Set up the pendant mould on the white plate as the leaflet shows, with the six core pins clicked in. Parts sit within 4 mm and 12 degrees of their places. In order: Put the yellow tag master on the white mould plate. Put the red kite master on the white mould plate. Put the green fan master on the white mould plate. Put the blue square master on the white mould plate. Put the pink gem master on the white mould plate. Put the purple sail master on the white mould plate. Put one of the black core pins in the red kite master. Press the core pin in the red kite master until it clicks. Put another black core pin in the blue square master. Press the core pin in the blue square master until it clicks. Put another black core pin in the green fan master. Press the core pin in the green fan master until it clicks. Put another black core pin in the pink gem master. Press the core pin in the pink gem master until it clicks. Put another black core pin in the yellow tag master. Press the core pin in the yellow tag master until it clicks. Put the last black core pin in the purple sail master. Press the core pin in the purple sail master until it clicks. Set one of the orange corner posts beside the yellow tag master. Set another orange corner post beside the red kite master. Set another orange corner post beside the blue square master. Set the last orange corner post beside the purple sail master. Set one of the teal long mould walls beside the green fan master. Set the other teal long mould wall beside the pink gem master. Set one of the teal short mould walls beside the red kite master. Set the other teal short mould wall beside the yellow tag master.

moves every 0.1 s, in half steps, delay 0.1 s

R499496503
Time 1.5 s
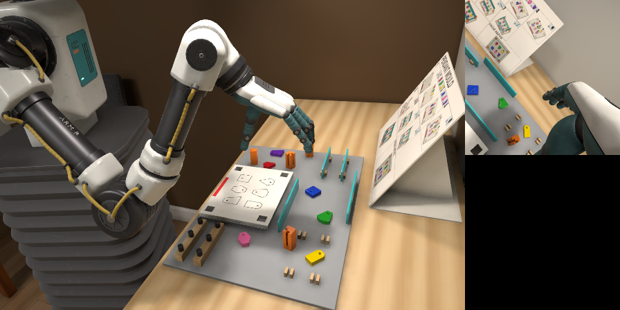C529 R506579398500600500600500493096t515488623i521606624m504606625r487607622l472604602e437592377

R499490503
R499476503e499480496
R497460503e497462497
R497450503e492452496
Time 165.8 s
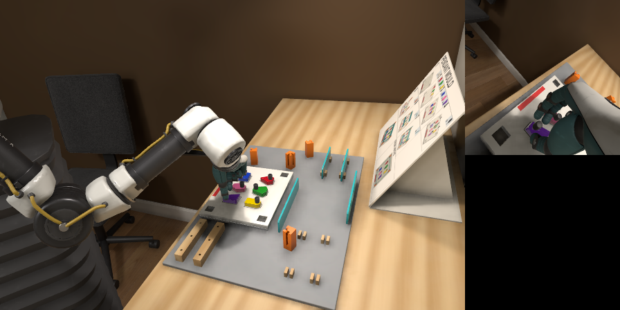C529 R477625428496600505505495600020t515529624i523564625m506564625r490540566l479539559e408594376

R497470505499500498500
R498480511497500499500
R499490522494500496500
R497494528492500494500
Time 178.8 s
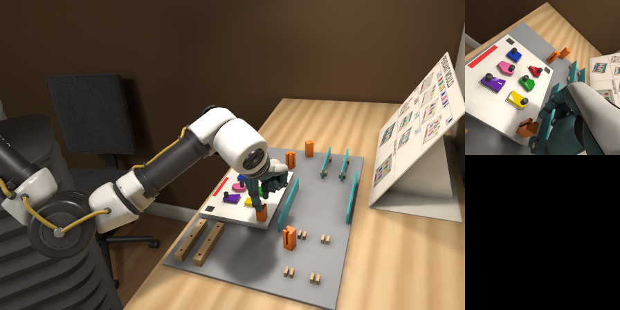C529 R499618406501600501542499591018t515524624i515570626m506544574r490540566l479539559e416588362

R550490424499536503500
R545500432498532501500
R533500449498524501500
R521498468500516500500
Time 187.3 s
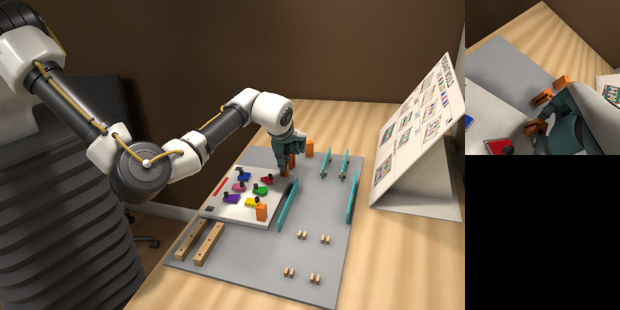C529 R516625453501600498541501591007t515531624i516560625m506545563r490543556l478541551e444580383

hold
Rt501506498i501494498
Rt500499500i500499500
Rt500498500i500502500
Rt500496500i500504500
Rt500494500i499508500m500500502r500499502l500499501
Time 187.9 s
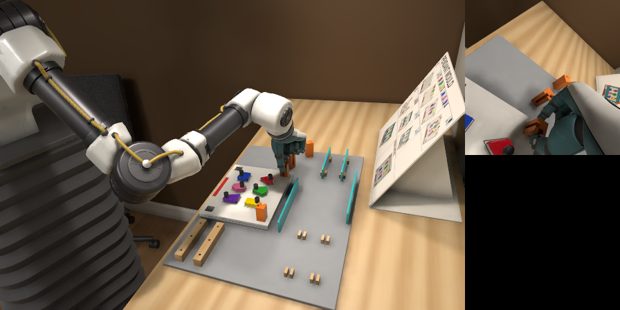C529 R516625453501600498541501591010t515529624i516562626m506545563r490543556l478541551e444580384

Ri499508500m500498506r501497503l501497503
Rt500498500i499505500m500499504r500498506l501498505
Rm500499507r500499504
Rm500500505
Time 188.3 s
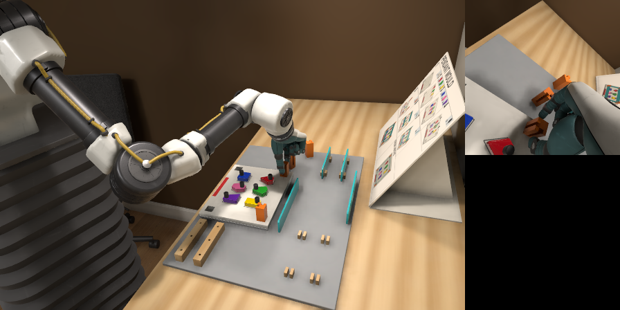C529 R516626453501600498541501591018t515524624i515570626m506544567r490540560l479539555e444580384

Ri500499500m500500505r500500502l500500502
Rr500500502
Rm500500502r500500502l500500502
Rr500500502
R499492503r500500502l501500502
R499466504500502500500m500500501r500500502
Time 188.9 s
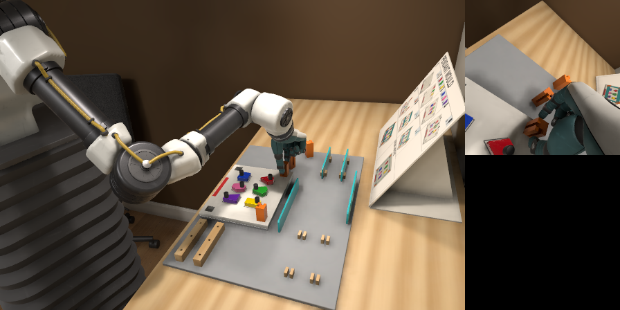C529 R516626453501600498541501591017t515524624i515569626m506543573r490540564l478539558e443580384

R502440512500508500500
R516446541500530500500
R526472571503550501500
R527492582503554501500
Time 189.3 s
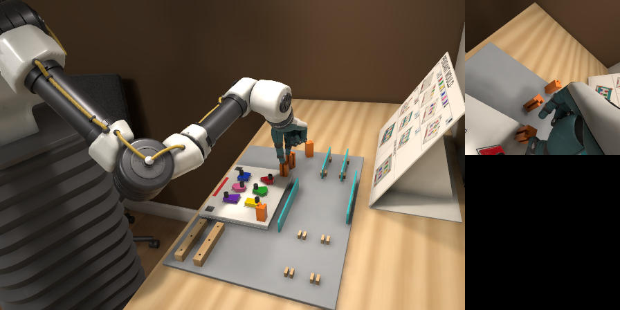C529 R518618455501600498548501588017t515524624i515569626m506543574r490540566l479539560e445580386

R521496569503544501500
R511498539500524500500
R503500514500510500500
hold
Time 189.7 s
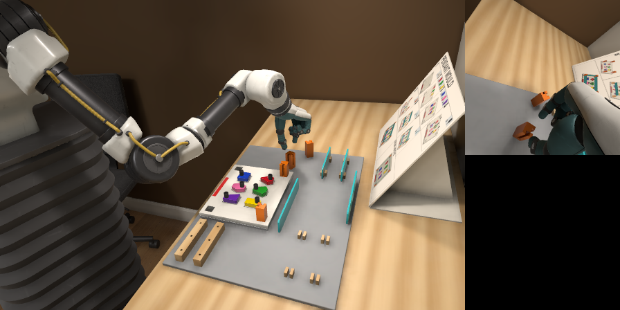C529 R523617469499600500571501570017t515524624i515569626m506543574r490540566l479539560e443586406

hold
hold
R494518502499500498500
R494540500499502498500
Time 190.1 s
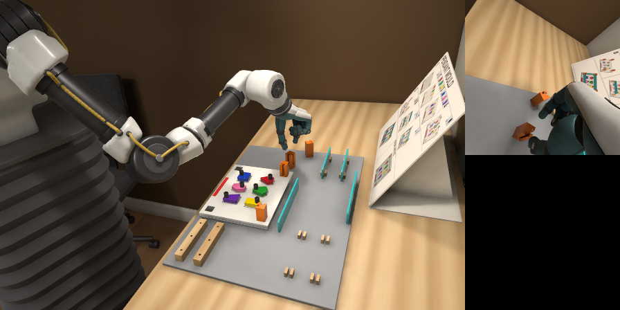C529 R523617468499600500572501569017t515524624i515569626m506543574r490540566l479539560e442586407

R494550500
R497540499
R498522501
hold
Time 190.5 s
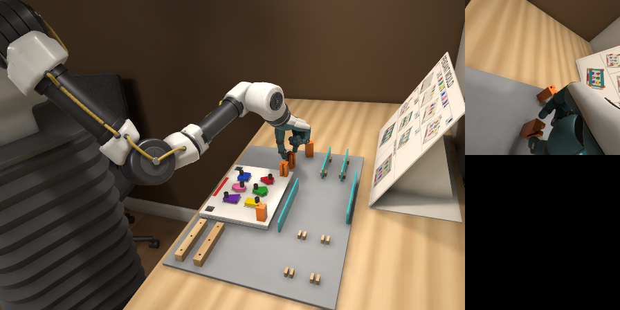C529 R522626469500600500573500569017t515524624i515569626m506543574r490540566l479539560e440588408

hold
hold
R497496499
Rt500504501i500494500
hold
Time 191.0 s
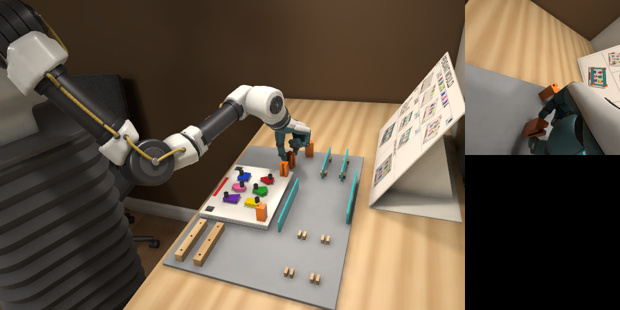C529 R522627469500600500573500569017t515524624i515569626m506543574r490540566l479539560e439589408

R498496501t500504500i500494500
Rt499506500i500493500
Rt500506500i501494500
Rt500502500
